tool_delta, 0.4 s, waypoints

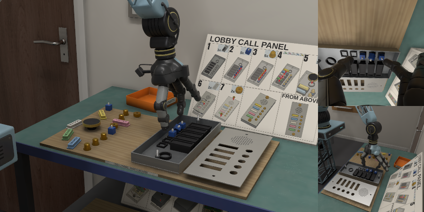R 48 482 1212, 15 99 -4, 44 -3 90, 84, tips 0 -62 176, 30 124 157, 0 45 176, -30 125 157. Camera 557, 0 35 94, 100 -1 0

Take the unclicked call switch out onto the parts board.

R502500506500497501470t500515497i500500499m500482485r500500500
